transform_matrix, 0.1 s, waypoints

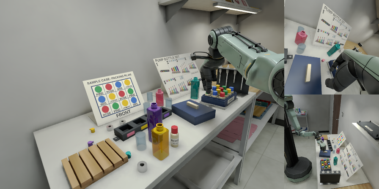R 631 -145 139, -4 -6 -100, 92 -38 -2, 16, tips 19 32 149, 20 81 150, 8 52 89, -13 48 80. Base. Camera 22 320 378, 92 -21 -33, -25 -97 -7
matrix: 0.383 0.923 -0.040 0.631 0.921 -0.384 -0.055 -0.145 -0.066 -0.016 -0.998 0.139; gripper: 0.016; thumb: 0.019 0.032 0.149; index: 0.020 0.081 0.150; middle: 0.008 0.052 0.089; ring: -0.013 0.048 0.080
base: 0.000 0.000 0.000

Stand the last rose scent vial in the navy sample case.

matrix: 0.380 0.923 -0.061 0.588 0.922 -0.384 -0.059 -0.079 -0.078 -0.033 -0.996 0.140; gripper: 0.015; thumb: 0.020 0.032 0.149; ring: -0.013 0.048 0.079
base: 0.000 0.000 -0.001
